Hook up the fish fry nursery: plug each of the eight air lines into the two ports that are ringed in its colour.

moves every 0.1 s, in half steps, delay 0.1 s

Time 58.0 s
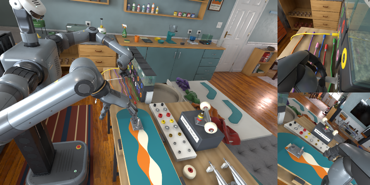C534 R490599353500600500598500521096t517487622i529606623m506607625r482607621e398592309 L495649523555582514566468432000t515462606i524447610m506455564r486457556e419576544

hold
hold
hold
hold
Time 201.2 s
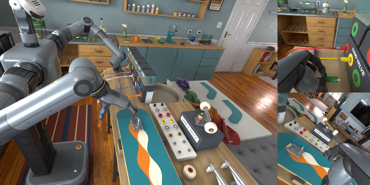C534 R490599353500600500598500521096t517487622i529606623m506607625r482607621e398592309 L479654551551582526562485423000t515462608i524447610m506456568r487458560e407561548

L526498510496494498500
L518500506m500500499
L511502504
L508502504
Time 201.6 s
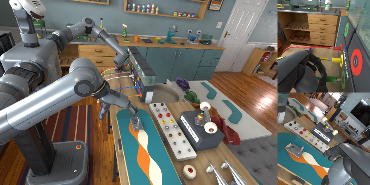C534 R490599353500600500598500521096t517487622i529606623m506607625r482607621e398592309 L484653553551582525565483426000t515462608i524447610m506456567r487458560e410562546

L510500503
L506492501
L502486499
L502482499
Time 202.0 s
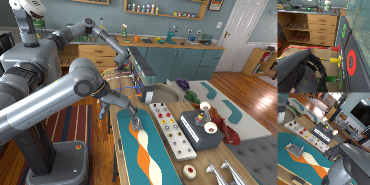C534 R490599353500600500598500521096t517487622i529606623m506607625r482607621e398592309 L485652553551582525565483426000t515462608i524447610m506456567r487458560e410562546

L503482498
L505486496t503494498i499506497
L508492497t503493497i499507496
hold
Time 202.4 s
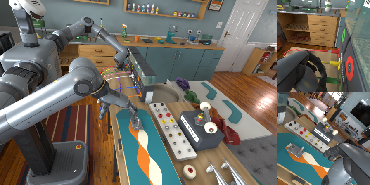C534 R490598353500600500598500521096t517487622i529606623m506607625r482607621e398592309 L485649553551582526565483426000t514463608i524447610m506456567r487458560e409561546

Lt504492496i499508495
Li499509495
Lt504491495r500500499
Lt504490495i499510494m500499499
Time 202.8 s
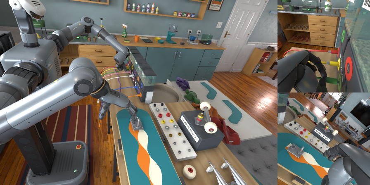C534 R490598353500600500598500521096t517487622i529606623m506607625r482607621e398592309 L485649553551582526565483426000t514462608i524447610m506456567r487458560e409561546

hold
Lt504489494i499511493r500500499
hold
Lt505488493i499512492m500500498r500499498
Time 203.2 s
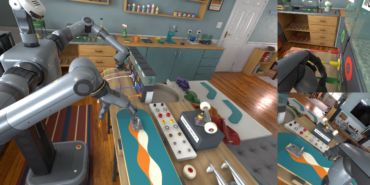C534 R490598353500600500598500521096t517487622i529606623m506607625r482607621e398592309 L485649553551582526565483426000t514462608i524447610m506455566r487458559e409561546

hold
hold
hold
hold
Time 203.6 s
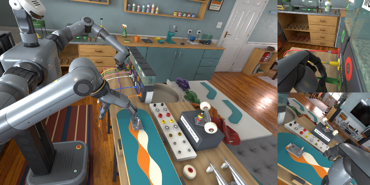C534 R490598353500600500598500521096t517487622i529606623m506607625r482607621e398592309 L485649553551582526565483426000t514462608i524447610m506455564r486457557e409561546

hold
hold
hold
hold
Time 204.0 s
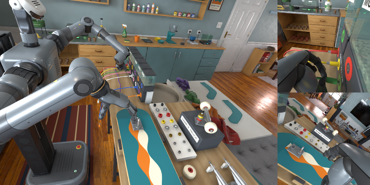C534 R490598353500600500598500521096t517487622i529606623m506607625r482607621e398592309 L485649553551582526565483426000t514462608i524447610m506455564r486457557e409561546

hold
hold
hold
hold
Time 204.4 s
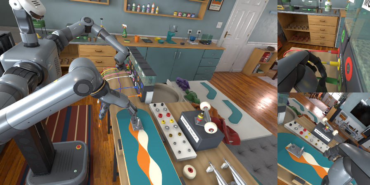C534 R490598353500600500598500521096t517487622i529606623m506607625r482607621e398592309 L485649553551582526565483426000t514462608i524447610m506455564r486457557e409561546

hold
L509498495
L514496492
L522496493
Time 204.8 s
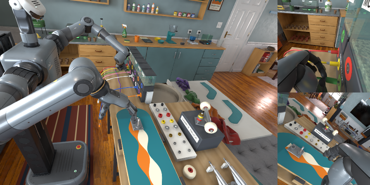C534 R490598353500600500598500521096t517487622i529606623m506607625r482607621e398592309 L485648553551582526565483426000t514462608i524447610m506455564r486457557e409561546

L528498496
L529502498
L526504497
L528502496
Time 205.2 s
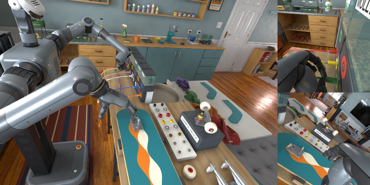C534 R489598353500600500598500521096t517487622i529606623m506607625r482607621e398592309 L487648553551582526566483426000t514461608i525445609m506455564r486457557e411561545

L525500496
R509506498 L516500495
L506500495
L501502494
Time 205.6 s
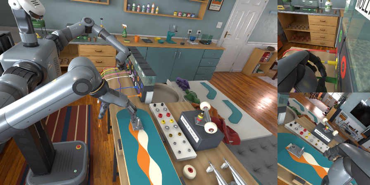C534 R489598353500600500598500521096t517487622i529606623m506607625r482607621e398592309 L487648552551582526566483426000t513461608i525445609m506455564r486457557e411562545

L497502492
R502504499 L498500494
L499500496500500500500
R501502502 L498500497
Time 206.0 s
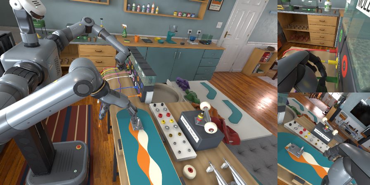C534 R490599353500600500598500521096t517487622i529606623m506607625r482607621e398592309 L487648552551582526565483426000t514461608i525445610m506455564r486457557e410561546

hold
hold
hold
R499502498
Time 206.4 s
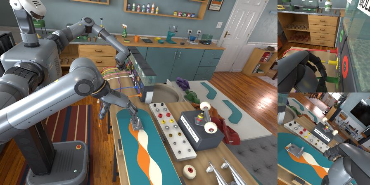C534 R490599353500600500598500521096t517487622i529606623m506607625r482607621e398591309 L486648552551582526565483426000t514461608i525446610m506455564r486457557e410561546

hold
hold
L499500496
hold
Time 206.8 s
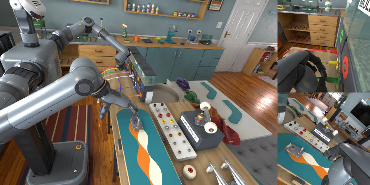C534 R490599353500600500598500521096t517487622i529606623m506607625r482607621e398591309 L486648552551582526565483426000t514461608i525446610m506455564r486457557e410561546

R498502497 L501500494
hold
hold
hold
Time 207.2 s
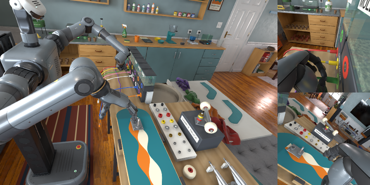C534 R490598353500600500598500521096t517487622i529606623m506607625r482607621e398592309 L486648552551582526565483426000t514461608i525446610m506455564r486457557e410561546

hold
hold
hold
hold
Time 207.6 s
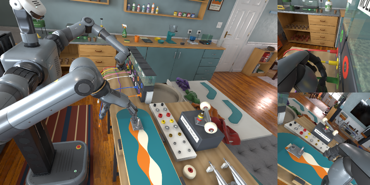C534 R490598353500600500598500521096t517487622i529606623m506607625r482607621e398592309 L486648552551582526565483426000t514461608i525446610m506455564r486457557e410561546

hold
hold
hold
hold
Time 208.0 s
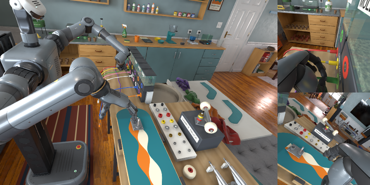C534 R490598353500600500598500521096t517487622i529606623m506607625r482607621e398592309 L486648552551582526565483426000t514461608i525446610m506455564r486457557e410561546

hold
hold
hold
hold
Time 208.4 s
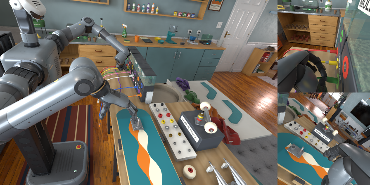C534 R490598353500600500598500521096t517487622i529606623m506607625r482607621e398592309 L486648552551582526565483426000t514461608i525446610m506455564r486457557e410561546

hold
hold
hold
hold
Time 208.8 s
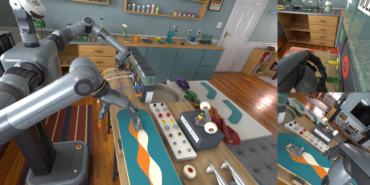C534 R490598353500600500598500521096t517487622i529606623m506607625r482607621e398592309 L486648552551582526565483426000t514461608i525446610m506455564r486457557e410561546

hold
hold
hold
hold
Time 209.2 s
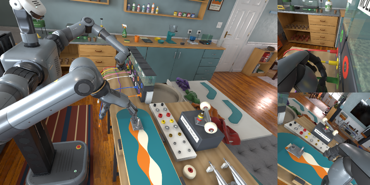C534 R490598353500600500598500521096t517487622i529606623m506607625r482607621e398592309 L486648552551582526565483426000t514461608i525446610m506455564r486457557e410561546

hold
hold
hold
hold
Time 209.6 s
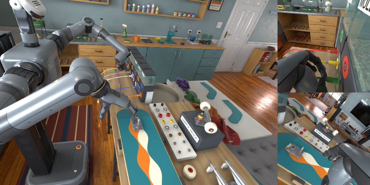C534 R490598353500600500598500521096t517487622i529606623m506607625r482607621e398592309 L486648552551582526565483426000t514461608i525446610m506455564r486457557e410561546

hold
hold
hold
hold
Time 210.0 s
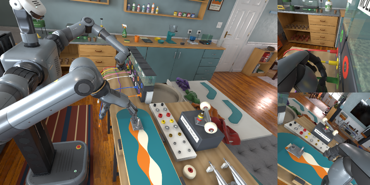C534 R490598353500600500598500521096t517487622i529606623m506607625r482607621e398592309 L486648552551582526565483426000t514461608i525446610m506455564r486457557e410561546

hold
hold
hold
hold
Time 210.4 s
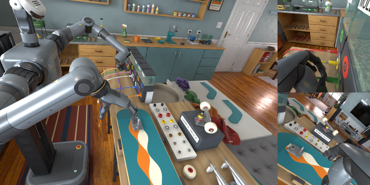C534 R490598353500600500598500521096t517487622i529606623m506607625r482607621e398592309 L486648552551582526565483426000t514461608i525446610m506455564r486457557e410561546

L502500496i499513492m500500499
Lt504494495i499508494m500500502r500501502
L500494497t503503499i500498498m500500506r500502506
L495484494t503510500i501490499m500501510r500502507
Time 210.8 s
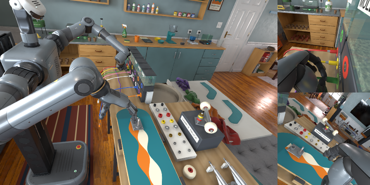C534 R490598353500600500598500521096t517487622i529606623m506607625r482607621e398592309 L486648552551582526565483426000t515462608i525446610m506456565r487458558e410561546

L484470490t503511501i501489500r500502507
L472462487t501508500m500500505r500500505e469470506
L462458484500502500500i500497500
L455456479501506502500
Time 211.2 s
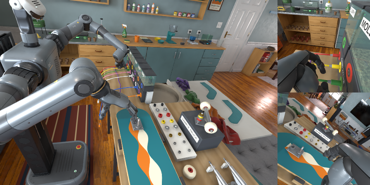C534 R490599353500600500598500521096t517487622i529606623m506607625r482607621e398591309 L483642550552582526565483426009t518472608i526436609m506456574r487460566e406558547

L456460471501512504500
L463466463502518506500
L472476456505526509500
L483484450507536512500
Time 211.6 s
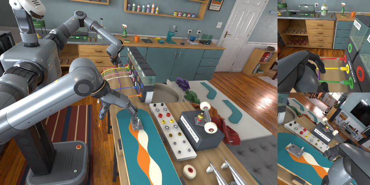C534 R490598353500600500598500521096t517487622i529606623m506607625r482607621e398591309 L473632543552583521556485419010t518472607i526435609m506456575r487460567e397553550

L494492444508544514500t500499500
L498498440508548514500
L501500440508550514500
L504500441508550517500e500484490
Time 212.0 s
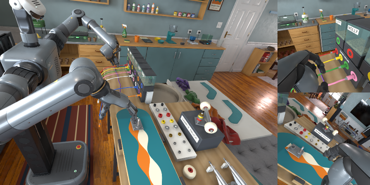C534 R490599353500600500598500521096t517487622i529606623m506607625r482607621e398591309 L471630530548587509527495404010t518472607i526435609m506456575r487460567e394551549

L506504439508550517500e506482488
L507506435508550514500e508486488
L513508433508550514500e514488486
L515510432508550517500
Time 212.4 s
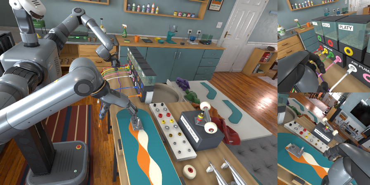C534 R490598353500600500598500521096t517487622i529606623m506607625r482607621e398591309 L472630518541591499494502400010t518472607i526435609m506456575r487460567e396548547

L518512429507550515500
L520514428507550515500
L521514427508550514500
L521516427508550514500
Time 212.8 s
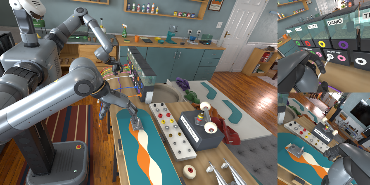C534 R490598353500600500598500521096t517487622i529606623m506607625r482607621e398592309 L476633500526596492452505412010t518472607i526435609m506456575r487460567e402546542

L521520427507548515500e533494471
L522524429506546513500e536496469
L522530429507544512500
L521538430506540511500
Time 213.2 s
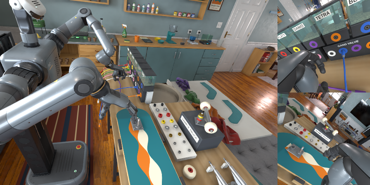C534 R490598353500600500598500521096t517487622i529606623m506607625r482607621e398592309 L480638484512599491424503436010t518472607i526435609m506456575r487460567e411546536

L520550438503530508500
L517556451501518504500
L512546467500510503500
L507530479500506503500
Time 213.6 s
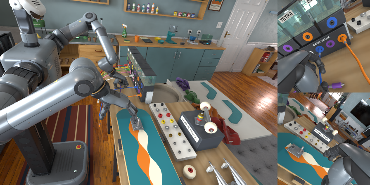C534 R490599353500600500598500521096t517487622i529606623m506607625r482607621e398592309 L484648471504600492412500452010t518472607i526435609m506456575r487460567e422550528

L501514492500502500500
hold
hold
hold
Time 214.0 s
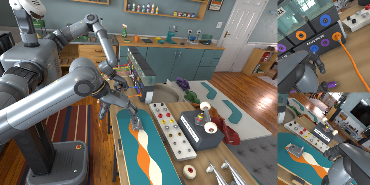C534 R490598353500600500598500521096t517487622i529606623m506607625r482607621e398591309 L484650469504600492411500454010t518472607i526435609m506456575r487460567e425552525

L498518494
L496534488500498500500
L496536488
L497530492500498500500
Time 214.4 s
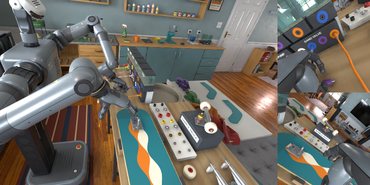C534 R490598353500600500598500521096t517487622i529606623m506607625r482607621e398592309 L484655468504600492412500453010t518472607i526435609m506456575r487460567e427554524

L499524498
L500520500
L500514500
L500508500
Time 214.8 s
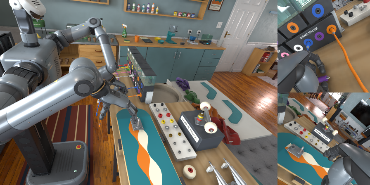C534 R490598353500600500598500521096t517487622i529606623m506607625r482607621e398591309 L483659467504600492412500452010t518472607i526435609m506456575r487460567e429557522

hold
hold
Lt500501500
hold
